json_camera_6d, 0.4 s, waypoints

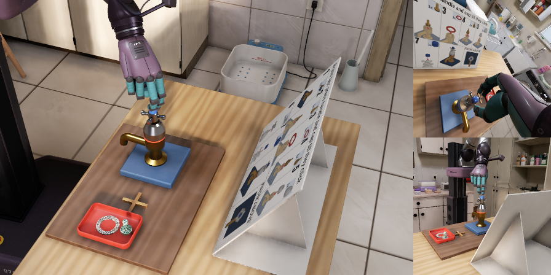R -121 -85 1168, -2 73 68, 44 62 -65, 29, tips 15 25 124, 24 69 125, 6 69 125, -10 40 65, -22 39 58. Camera 946, 2 -73 -68
{"arm": {"position": [-0.121, -0.085, 1.168], "rotation": [0.898, -0.284, 0.335, 0.439, 0.620, -0.650], "gripper": 0.029, "thumb": [0.015, 0.025, 0.124], "index": [0.024, 0.069, 0.125], "middle": [0.006, 0.069, 0.125], "ring": [-0.010, 0.040, 0.065], "little": [-0.022, 0.039, 0.058]}}

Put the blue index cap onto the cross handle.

{"arm": {"position": [-0.150, -0.145, 1.149], "rotation": [0.898, -0.284, 0.335, 0.439, 0.621, -0.650], "gripper": 0.050, "thumb": [0.015, 0.014, 0.125], "index": [0.024, 0.079, 0.125], "middle": [0.006, 0.080, 0.125], "ring": [-0.010, 0.040, 0.066], "little": [-0.022, 0.039, 0.060]}}
